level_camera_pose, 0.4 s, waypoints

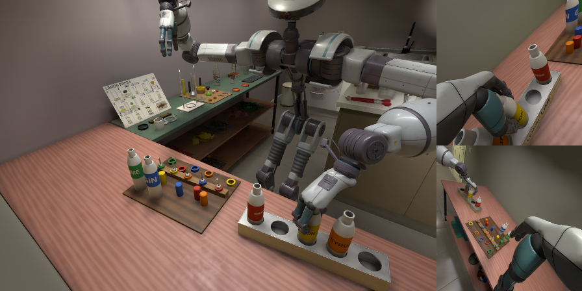R -229 161 1161, 0 100 0, -11 0 -99, 119, tips 21 -14 152, 30 130 154, 6 130 155. L 249 540 450, 0 100 0, 84 0 55, 47, tips 22 -23 153, 35 -91 155, 9 -91 155. Base. Camera 677, -2 52 85, 100 4 0
R443540540500600500489500401119t500500500i500500500m500500500 L562635362500600500584500555047t500500500i500500500m500500500 B500500500

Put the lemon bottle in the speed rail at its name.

L562635362500600500584500555057t500506500i500492500m500492500
